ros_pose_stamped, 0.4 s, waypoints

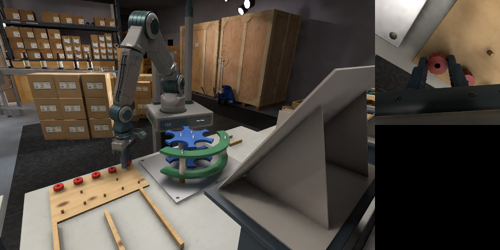R 362 -309 25, 0 0 -100, 84 -55 0, 31. Base. Camera 1098 -338 470, -86 36 -36, 38 93 2
pose: {position: {x: 0.3620, y: -0.3090, z: 0.0252}, orientation: {x: 0.880, y: 0.475, z: 0.000, w: 0.000}}
gripper: {position: 0.0309}
base: {forward: 0.0000, left: 0.0000, turn_left: 0.000}

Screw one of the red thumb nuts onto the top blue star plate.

pose: {position: {x: 0.3650, y: -0.2838, z: 0.0900}, orientation: {x: 0.822, y: 0.569, z: 0.001, w: 0.000}}
gripper: {position: 0.0004}
base: {forward: -0.0001, left: 0.0001, turn_left: 0.000}
